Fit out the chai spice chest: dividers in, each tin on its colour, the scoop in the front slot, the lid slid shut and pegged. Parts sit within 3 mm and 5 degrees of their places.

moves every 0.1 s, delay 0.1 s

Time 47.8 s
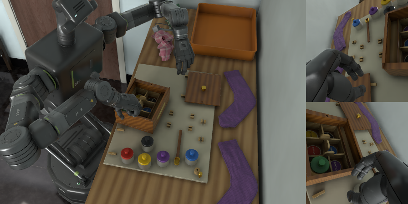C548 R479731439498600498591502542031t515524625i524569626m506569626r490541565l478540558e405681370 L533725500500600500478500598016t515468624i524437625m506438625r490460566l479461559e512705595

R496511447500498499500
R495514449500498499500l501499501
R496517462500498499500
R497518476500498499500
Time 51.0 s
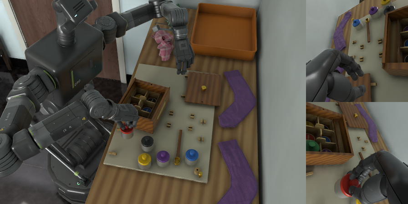C548 R478723430499600499586501552009t515534624i524558625m506558625r490541557l478541551e398683369 L532725500500600500478500598016t515468624i524437625m506438625r490460566l479461559e512705595

R502488557501497499500e538475514
R502488558501496500500t502513496r500502499l500501500
R502488557501496500500
R502489557500497500500
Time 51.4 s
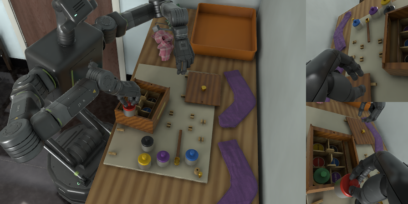C548 R480719451499600500583501555009t515534624i524558625m506558625r490542556l478542551e410675373 L532725500500600500478500598016t515468624i524437625m506438625r490460566l479461559e512705595

R502495557500497499500e542477529
R502503553501496499500e540482532
R501514538501496500500e531493523
R500520521501496500500
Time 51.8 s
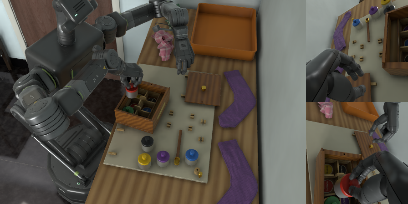C548 R481719473500600500580500560009t515534624i524558625m506558625r490543556l478542551e428666385 L533725501500600500478500598016t515468624i524437625m506438625r490460566l479461559e512705595

R499516508
hold
hold
hold
